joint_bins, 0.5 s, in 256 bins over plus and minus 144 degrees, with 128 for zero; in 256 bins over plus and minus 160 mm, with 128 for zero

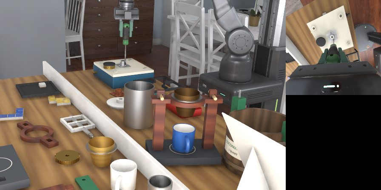R joints 36 34 78 0 68 -108, 443 -355 1012, 0 0 -100, -95 30 -1, 33. Torso joints 453. Base. Camera 1314 1323 1403, -47 -81 -34, -87 49 4

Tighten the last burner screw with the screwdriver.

128 128 128 128 128 183 1 128 128 128 128
